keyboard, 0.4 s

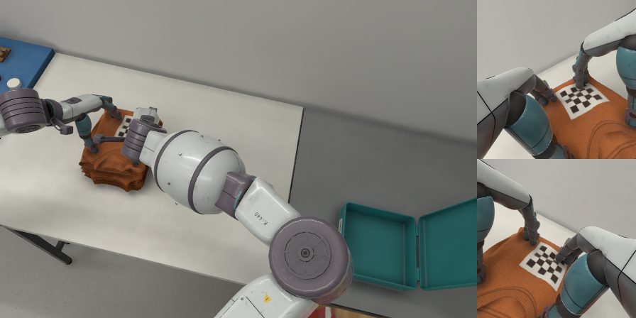R -217 893 533, -22 97 4, 9 -2 100, 102, tips 22 -3 154, 30 117 155, 6 123 154. L -321 888 555, 22 97 -7, -36 2 -93, 101, tips 21 0 154, 29 -119 156, 6 -123 154. Base. Camera 986, 6 88 47, 100 -7 0

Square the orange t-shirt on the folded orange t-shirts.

R> a1 s5 z11 thumb 0 -8 -1 index 0 8 0 middle 0 3 0 L> a2 s4 z16 thumb 0 11 -2 index 0 -7 0 middle 1 -7 0
